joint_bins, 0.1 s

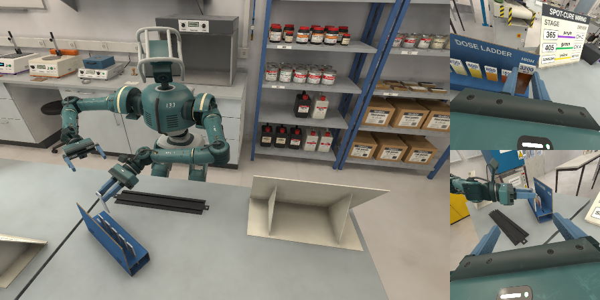R joints 44 84 -52 126 -37 18 -65, 442 -184 168, 53 82 -22, 84 -54 0, 110. L joints 83 27 -92 107 12 -56 -99, 580 -24 145, 86 -40 -32, -42 -91 1, 29. Torso joints 351. Base. Camera 1051 521 751, -81 -16 -57, -21 98 2

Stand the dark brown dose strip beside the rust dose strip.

128 128 128 128 128 128 128 255 128 123 128 119 128 133 126 49 128 128 128 128
